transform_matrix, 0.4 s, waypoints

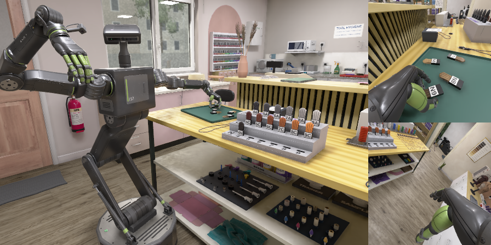R 287 -422 352, 0 0 -100, 100 0 0, 96, tips 15 -12 123, 21 106 124, 4 106 125, -13 107 122, -28 104 102. L 193 693 31, 18 -52 -84, -94 -33 0, 28, tips 15 -17 124, 15 -76 125, 6 -44 74, -10 -40 66, -21 -39 59. Base. Camera 1020 -844 421, -57 77 -28, 81 59 -2
right matrix: 0.000 1.000 0.000 0.287 1.000 0.000 0.000 -0.422 0.000 0.000 -1.000 0.352; gripper: 0.096; thumb: 0.015 -0.012 0.123; index: 0.021 0.106 0.124; middle: 0.004 0.106 0.125; ring: -0.013 0.107 0.122; little: -0.028 0.104 0.102
left matrix: 0.278 -0.944 0.178 0.193 -0.789 -0.330 -0.519 0.693 0.548 0.004 -0.836 0.031; gripper: 0.028; thumb: 0.015 -0.017 0.124; index: 0.015 -0.076 0.125; middle: 0.006 -0.044 0.074; ring: -0.010 -0.040 0.066; little: -0.021 -0.039 0.059
base: 0.000 0.000 0.000

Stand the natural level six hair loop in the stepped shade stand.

right matrix: 0.000 1.000 -0.001 0.287 1.000 0.000 0.001 -0.422 0.001 -0.001 -1.000 0.352
left matrix: 0.278 -0.944 0.178 0.193 -0.789 -0.331 -0.518 0.693 0.548 0.003 -0.836 0.019; gripper: 0.023; thumb: 0.015 -0.019 0.124; index: 0.015 -0.074 0.125; middle: 0.006 -0.044 0.073; little: -0.021 -0.040 0.060
